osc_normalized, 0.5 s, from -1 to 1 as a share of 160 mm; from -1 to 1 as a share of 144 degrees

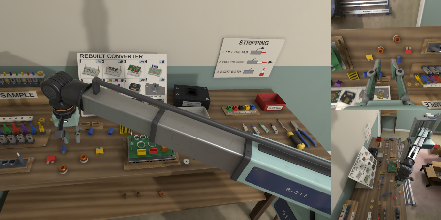R 794 -424 135, 1 -1 -100, 100 1 1, 25. Base. Camera 603 152 753, -18 -74 -64, -98 16 9

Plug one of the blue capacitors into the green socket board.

[0.017, -0.117, -0.056, 0.002, 0.004, 0.141, 0.47, 0.002, 0.000, 0.000]
